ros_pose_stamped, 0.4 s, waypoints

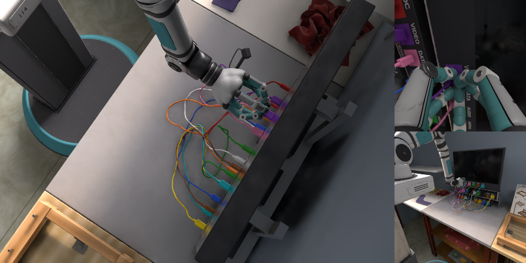R 745 98 243, 96 2 -26, 16 -85 50, 11, tips 0 -22 145, 4 -8 136, 9 6 140, -5 5 137, -21 6 143. Base. Camera 748 -244 1274, -11 19 -98, 85 53 1
pose: {position: {x: 0.7449, y: 0.0977, z: 0.2428}, orientation: {x: 0.763, y: 0.221, z: 0.587, w: 0.154}}
gripper: {position: 0.0113}
thumb: {thumb_x: 0.0000, thumb_y: -0.0224, thumb_z: 0.1449}
index: {index_x: 0.0037, index_y: -0.0076, index_z: 0.1364}
middle: {middle_x: 0.0092, middle_y: 0.0063, middle_z: 0.1397}
ring: {ring_x: -0.0053, ring_y: 0.0051, ring_z: 0.1374}
little: {little_x: -0.0208, little_y: 0.0058, little_z: 0.1429}
base: {forward: 0.0000, left: 0.0000, turn_left: 0.000}

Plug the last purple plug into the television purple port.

pose: {position: {x: 0.7162, y: 0.0973, z: 0.2819}, orientation: {x: 0.794, y: 0.220, z: 0.551, w: 0.133}}
gripper: {position: 0.0459}
thumb: {thumb_x: 0.0000, thumb_y: -0.0325, thumb_z: 0.1463}
index: {index_x: 0.0291, index_y: -0.0102, index_z: 0.1458}
middle: {middle_x: 0.0184, middle_y: 0.0246, middle_z: 0.1461}
ring: {ring_x: -0.0180, ring_y: 0.0249, ring_z: 0.1457}
little: {little_x: -0.0309, little_y: -0.0087, little_z: 0.1461}
base: {forward: -0.0002, left: 0.0000, turn_left: 0.000}
